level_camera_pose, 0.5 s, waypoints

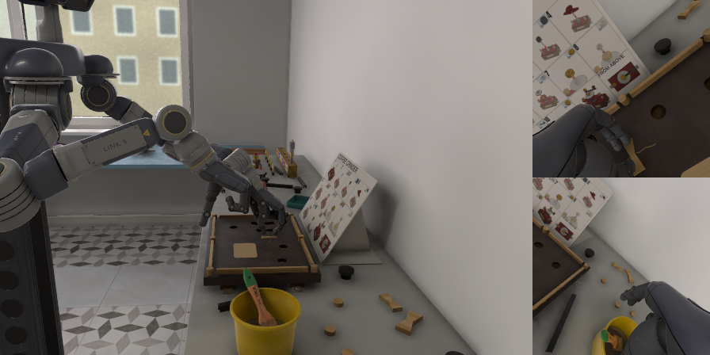R -66 309 793, 1 100 0, 98 -1 20, 96, tips 15 -12 123, 24 105 124, 6 106 125, -10 40 66, -22 39 60. L 22 489 1172, -5 100 -1, -99 -5 -9, 19, tips 15 -30 124, 24 -64 125, 6 -64 126, -10 -40 66, -21 -39 59. Base. Camera 555, 1 26 96, 100 -2 0
R484577448501600500598499520096t500500500i500500500m500500500r500500500l500500500 L505622543495600499401495491019t500500500i500500500m500500500r500500500l500500500 B500500500

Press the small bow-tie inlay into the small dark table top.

R483577448i499500500 L505624543494600500401494491021t500501500i500499500r501500500
